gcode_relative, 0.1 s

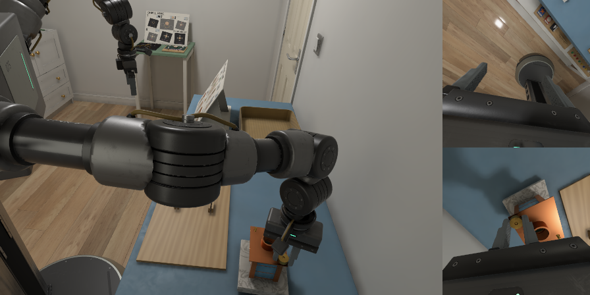R 621 -470 123, 0 0 -100, -72 70 0, 24. L 413 364 233, 0 0 -100, 0 -100 0, 110. Base. Camera 307 -737 667, 36 74 -56, 92 -40 7

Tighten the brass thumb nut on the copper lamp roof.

T1 G91 G1 X0.0 Y0.0 Z0.0 A0.0 B0.0 C-11.5 S16.0
